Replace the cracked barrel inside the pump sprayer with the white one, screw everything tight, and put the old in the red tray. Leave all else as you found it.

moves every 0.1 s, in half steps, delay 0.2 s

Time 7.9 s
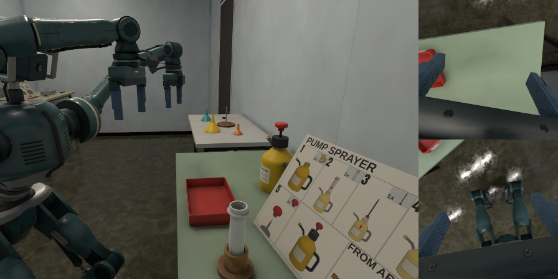C517 R447537422500600499476499403110e390496374 L464544511500600500524500597110e402507548

hold
R500496500 L500496500
R500488500e500488500 L500488500e500488500
R500476500e500474500 L500476500e500474500
R500464500e500464500 L500466500e500464500
R500456500e500460502 L500456500e500458498
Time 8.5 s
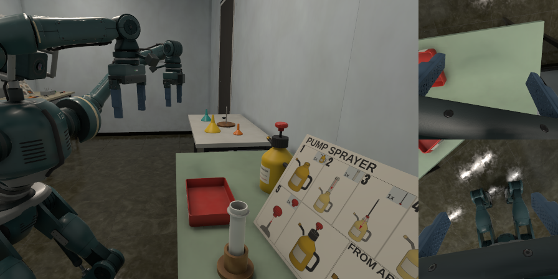C517 R447534422500600499476499403110e390493374 L464541511500600500524500597110e402504548

R500450500e500460504 L500450500e500456498
R500454500e500458502 L500454500e500458498
R500458500e500460500 L500458500e500460500
R500458500e500460500 L500458500e500460500
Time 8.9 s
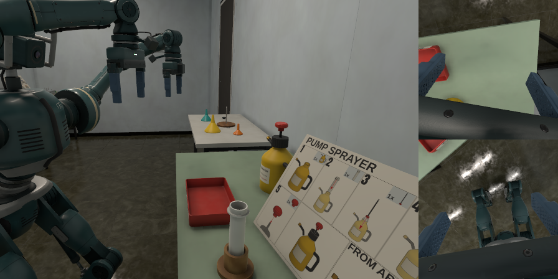C517 R447524422500600499476499403110e390484375 L464530511500600500524500597110e401494548

R500462500e500460500 L500460500e500460500
R500462500e500460500 L500462500e500462500
R500460500e500460500 L500460500e500460500
R500462500e500460500 L500464500e500460502
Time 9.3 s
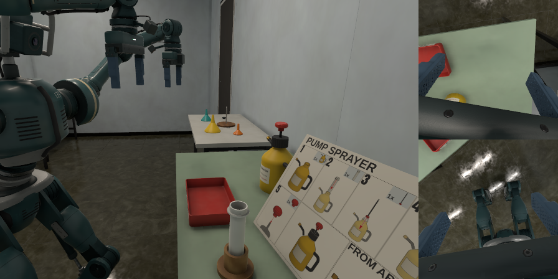C517 R447515422500600499476499403110e390475375 L464521511500600500524500597110e402485548

R500460500e500460500 L500460500e500458500
R500460500e500460500 L500460500e500460500
R500462500e500460500 L500462500e500460500
R500462500e500460498 L500464500e500462502
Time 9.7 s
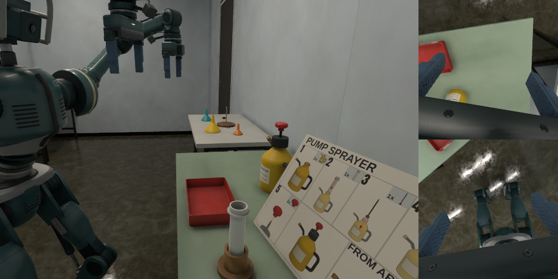C517 R447506422500600499476499403110e390466375 L464512511500600500524500597110e401476548

R500460500e500460500 L500460500e500460500
R500462500e500462500 L500460500e500460500
R500466500e500462498 L500466500e500464502
R500474500e500462496 L500474500e500466506
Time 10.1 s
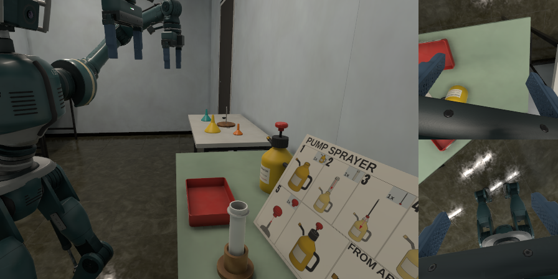C517 R447498422500600499476499403110e390457374 L464504511500600500524500597110e401468548

R500488500e500478496 L500488500
hold
hold
hold
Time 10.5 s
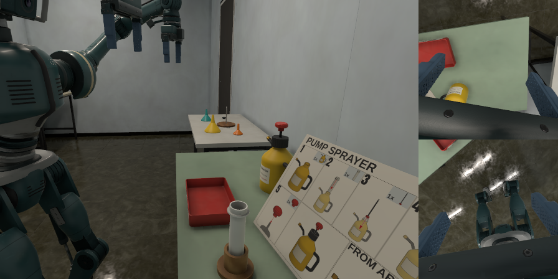C517 R447494422500600499476499403110e390452374 L464501511500600500524500597110e402463549

hold
hold
B503500502
B510499506
B520498511
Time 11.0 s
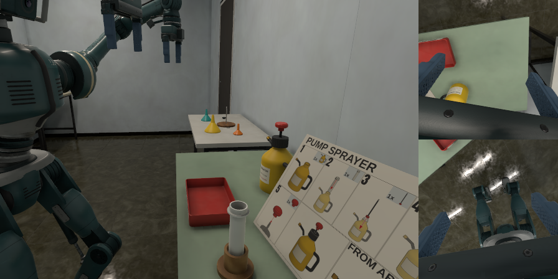C517 R447494422500600499476499403110e391452374 L464500511500600500524500597110e402463549

B530497516
B539497521
B547497526
B553496530
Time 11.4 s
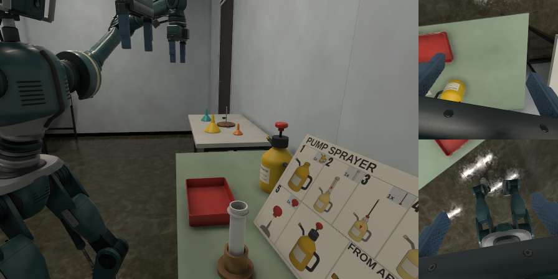C517 R459494423500600499481499402110e406452372 L473500512500600500519500598110e408463547

B560496534
B563496535
B565496536
B566496537
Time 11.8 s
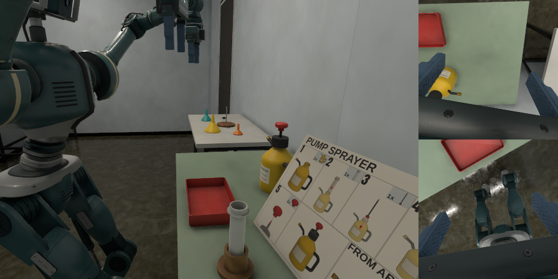C517 R486494427500600499491499400110e437452371 L490500518500600500509500600110e422463546

B566496537
B565496537
B561496535
B557496532
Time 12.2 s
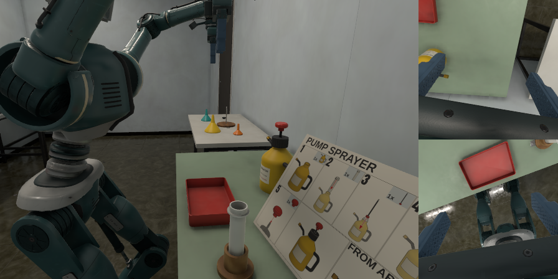C517 R515494435500600499502499400110e473452374 L509501525500600500498500600110e438463546

B550496528
B542497524
B534497519
B525498514
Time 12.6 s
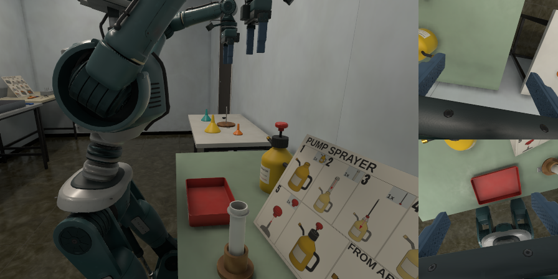C517 R536494442500600499510499401110e495452378 L522501532499600500490500599110e449463546

B515499509
B506499504
hold
hold
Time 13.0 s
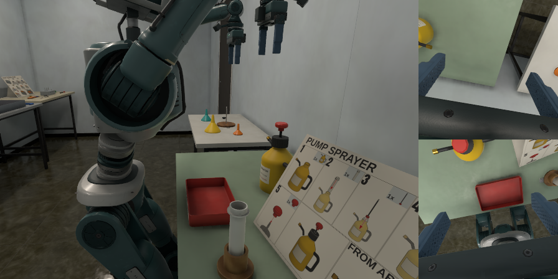C517 R545494447500600499514499401110e510452381 L528501536499600500486500599110e455463547

hold
hold
E499502
E494518
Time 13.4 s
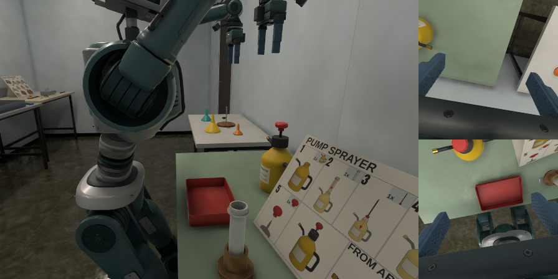C517 R544494447500600499514499401110e509452381 L527501536500600500486500599110e455463547

E485548
E475581
E467605
E465611
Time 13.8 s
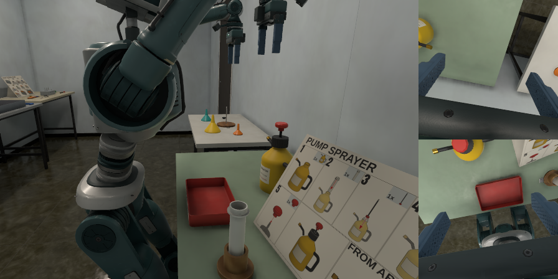C517 R544494446500600499514499401110e510452381 L527500536500600500486500599110e455463547

E468599
E478570
hold
hold
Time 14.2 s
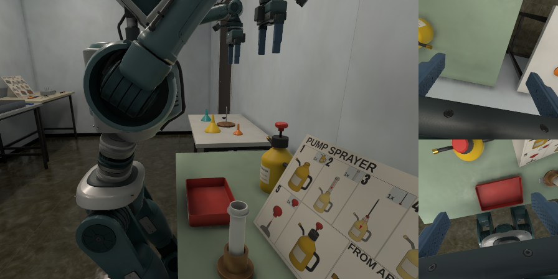C517 R544494447500600499514499401110e510452381 L527501536500600500486500599110e455463547

hold
hold
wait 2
R502502502500506500470 L500500500500500500460
R507518507500532500500 L500500500500500500460
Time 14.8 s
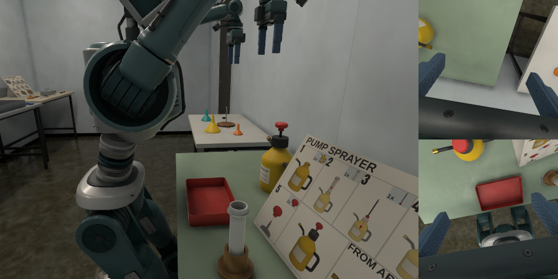C517 R544494447500600499514499401110e510452381 L527501536500600500486500599110e455463547

R514534512500564500500 L500500500500500500460
R516540512500588500500e491496521 L500500500500500500460
R514536512500600500500e485492524 L500500500500500500460
R514532512500604500500 L500500500500500500468
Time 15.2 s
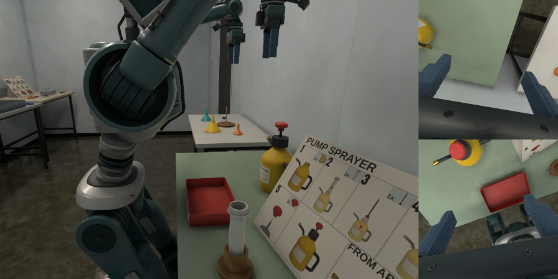C517 R546499448500600499481499402083e509452384 L527501536500600500486500599087e455463547

R514532512500604500500e502504516 L500500500
R514532512500604500500e513512510
R515532510500602500500e513512510
R514532512500606500500e511512512
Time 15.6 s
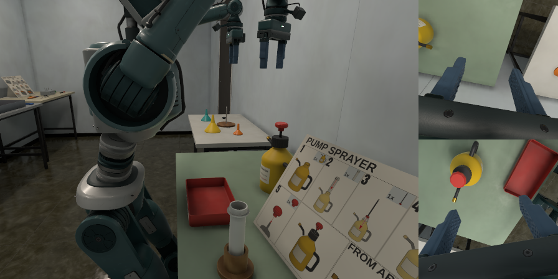C517 R549506451500600499422499437080e508452388 L527500536500600500486500599055e455463547

R514532512500606500500e515514510
R516534512500606500500e517518508
R516534512500604498500e513516510
R514534512500606498500e512516512
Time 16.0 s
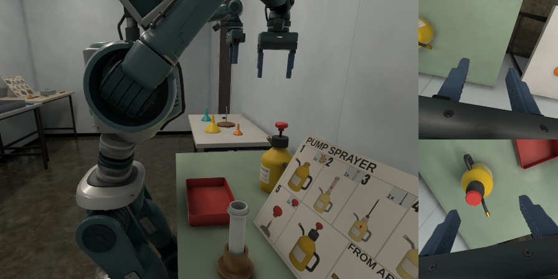C517 R553514453499600499402499521080e512456391 L527501536500600500486500599050e455463547

R513532510500604500500e515518508
R515532510500604500500e521522507
R515532510500604500500e519522509
R514532512500604500500e515520510
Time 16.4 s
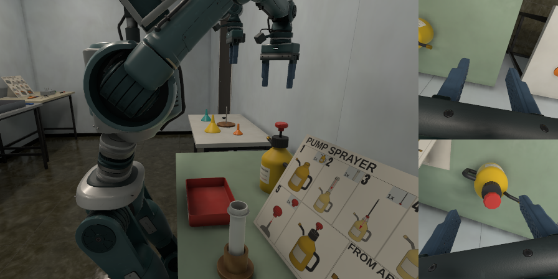C517 R556521456500600500447500585080e516461393 L527501536500600500486500599050e455463547

R514532512500606500500e514520512
R514532512500606500500e517522510
R514534512500604500500e517526510
R514534512500604500500e515526510
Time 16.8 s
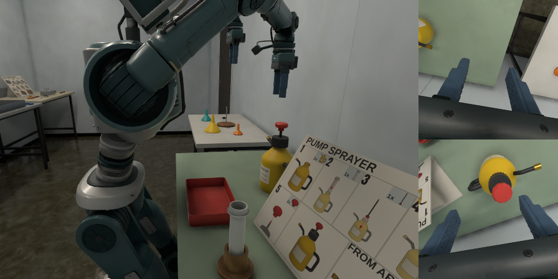C517 R559527458500600500515500599080e519464395 L527500536500600500486500599050e455463547

R514532512500604500500e517528510
R515532510500606500500e517528508
R515534510500604500500
R516536512500588500500e507522519
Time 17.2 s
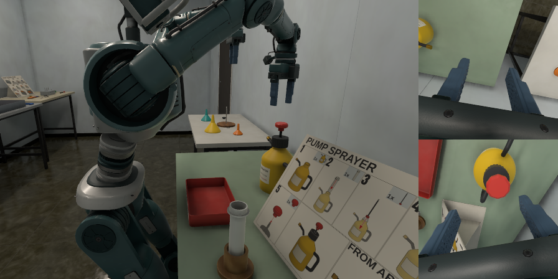C517 R562535461500600500586500551080e523471398 L527501536500600500486500599050e455463547

R514534514500570500500e512528516
R509522507500540500500
R504508503
hold
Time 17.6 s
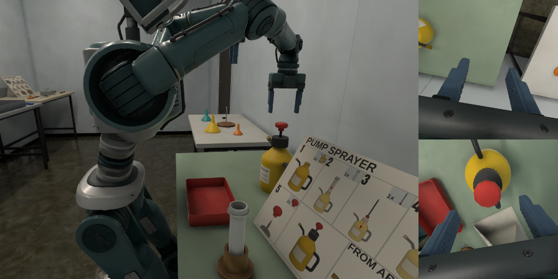C517 R565543464500600500600500493080e525476402 L527501536500600500486500599050e455463547

hold
R500500498500500500500
L499500504498498500500
L498504512496494497500
